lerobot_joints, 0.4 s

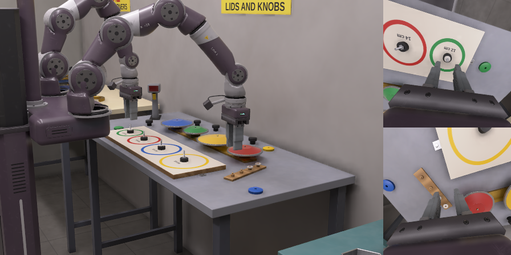R joints 26 35 22 83 0 40 -18, 460 -380 85, -1 0 -100, 14 99 0, 34. L joints -1 14 31 115 -1 20 4, 363 187 84, 0 1 -100, -6 100 0, 33. Torso joints 623. Base. Camera -447 -1621 512, 50 83 -24, 86 -52 -1
{"right_j1.pos": 25.6, "right_j2.pos": 34.8, "right_j3.pos": 22.1, "right_j4.pos": 83.1, "right_j5.pos": 0.1, "right_j6.pos": 40.4, "right_j7.pos": -17.7, "right_grip.pos": 37, "left_j1.pos": -0.5, "left_j2.pos": 13.9, "left_j3.pos": 30.5, "left_j4.pos": 115.1, "left_j5.pos": -0.8, "left_j6.pos": 20.3, "left_j7.pos": 4.5, "left_grip.pos": 35, "t1.pos": 622.8, "forward.pos": 0.0, "left.pos": 0.0, "turn_left.pos": 0.0}

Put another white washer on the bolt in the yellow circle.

{"right_j1.pos": 28.2, "right_j2.pos": 46.9, "right_j3.pos": 18.0, "right_j4.pos": 70.1, "right_j5.pos": 0.1, "right_j6.pos": 44.5, "right_j7.pos": -23.5, "right_grip.pos": 37, "left_j1.pos": -0.5, "left_j2.pos": 13.8, "left_j3.pos": 30.5, "left_j4.pos": 115.2, "left_j5.pos": -0.8, "left_j6.pos": 20.3, "left_j7.pos": 4.6, "left_grip.pos": 35, "t1.pos": 622.8, "forward.pos": 0.0, "left.pos": 0.0, "turn_left.pos": 0.0}
